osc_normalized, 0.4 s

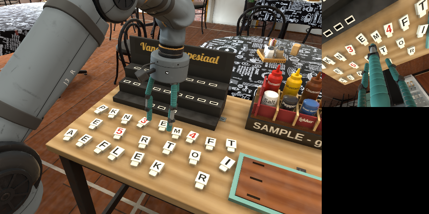R 639 -32 87, -10 4 -99, 29 -96 -6, 71. Base. Camera 153 -252 511, 74 35 -58, 43 -90 1

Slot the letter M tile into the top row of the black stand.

[0.183, -0.163, -0.136, -0.063, -0.059, -0.653, 0.36, 0.000, 0.000, 0.000]
